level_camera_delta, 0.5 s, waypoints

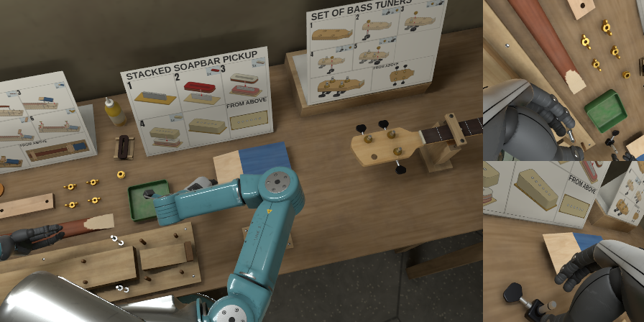R -122 1195 352, 0 100 -1, 65 1 76, 42, tips 15 18 124, 24 75 126, 6 76 125. L -479 1074 229, 91 12 40, 11 -99 5, 24, tips 15 -27 124, 24 -66 125, 6 -66 126. Base. Camera 1273, 0 93 36, 100 0 0

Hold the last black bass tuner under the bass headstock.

R508563498500501500499t500500500i500500499m500499499 L500500500500500500499t500500500i500500500m500501500 B500500500
